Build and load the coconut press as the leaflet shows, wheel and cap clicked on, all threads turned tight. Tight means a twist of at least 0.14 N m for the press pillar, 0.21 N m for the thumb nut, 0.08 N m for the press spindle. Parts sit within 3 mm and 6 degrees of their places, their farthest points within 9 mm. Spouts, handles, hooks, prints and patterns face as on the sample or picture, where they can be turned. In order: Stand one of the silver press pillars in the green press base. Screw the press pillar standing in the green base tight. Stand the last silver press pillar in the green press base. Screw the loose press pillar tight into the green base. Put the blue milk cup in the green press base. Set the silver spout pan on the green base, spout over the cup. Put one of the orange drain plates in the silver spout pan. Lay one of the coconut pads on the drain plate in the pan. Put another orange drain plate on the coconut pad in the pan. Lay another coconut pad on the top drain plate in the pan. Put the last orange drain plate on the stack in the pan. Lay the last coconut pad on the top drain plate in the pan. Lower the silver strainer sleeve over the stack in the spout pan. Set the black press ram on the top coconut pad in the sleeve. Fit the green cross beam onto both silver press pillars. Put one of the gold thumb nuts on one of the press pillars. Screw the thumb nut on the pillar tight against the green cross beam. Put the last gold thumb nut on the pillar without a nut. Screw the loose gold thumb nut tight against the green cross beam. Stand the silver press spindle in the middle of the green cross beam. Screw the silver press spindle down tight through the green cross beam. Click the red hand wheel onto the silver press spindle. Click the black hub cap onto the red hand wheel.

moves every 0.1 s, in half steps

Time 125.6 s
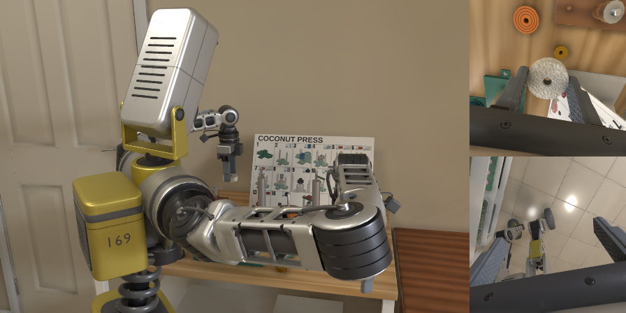C518 R552631459500600500538500407110e536575388 L495643635500600500529500596048e424596612

L619490458500476500500
L617488453500474500500
L607486440500474500500
L599482428501476498500
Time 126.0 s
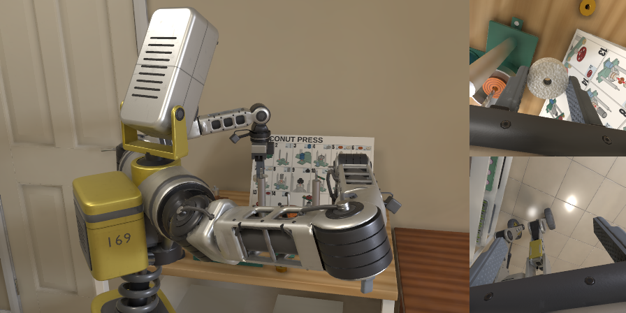C518 R552631459500600500538500407110e536575388 L519641624499600500511500599048e447595611

L586480413501476498500
L573478403500476500500e568488480
L561484407500478500500e560490478
L548494421500480500500e548496480
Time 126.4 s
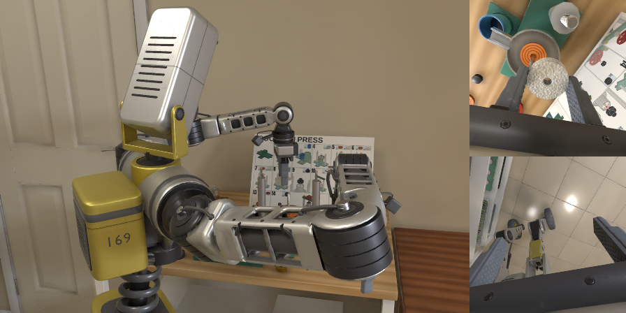C518 R552632459500600500538500407110e536575388 L535637604500600500493500600048e463594607

L527516453e527504488
L509528484
L498524499
hold
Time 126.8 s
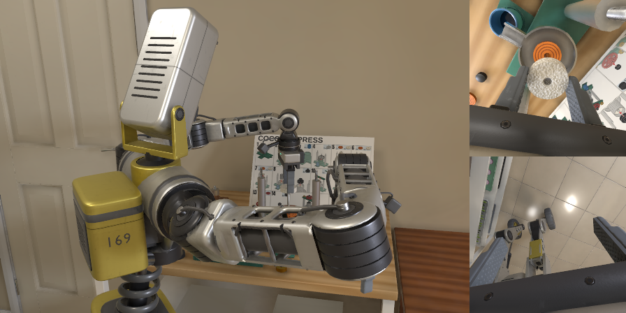C518 R552631459500600500538500407110e536575388 L537641600499600500490500600048e466595605

hold
hold
L502506501501498498500
L501514503
L499520502
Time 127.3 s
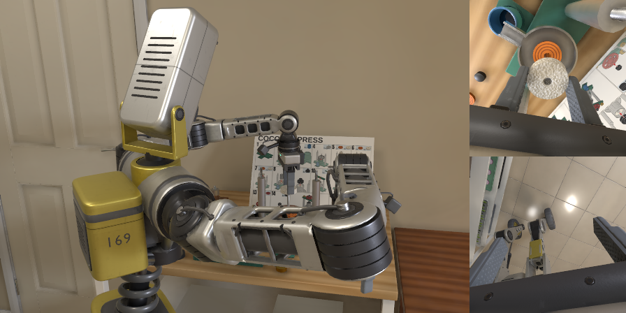C518 R552631459500600500538500407110e536575388 L537642600500600500489500599048e466596606

L500526500
L500540500
L500552500
L500558500
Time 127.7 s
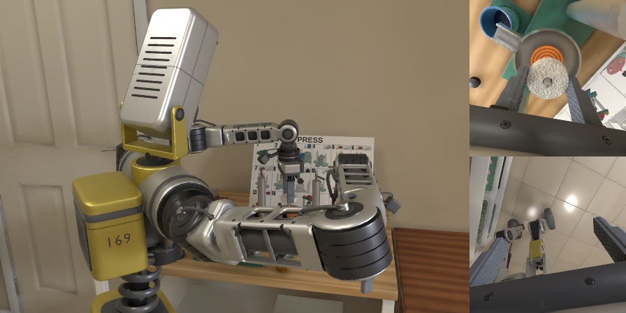C518 R552631459500600500538500407110e536575388 L537651600500600500489500599048e465599606

L500556500
L500544500
L500528500
L500514500
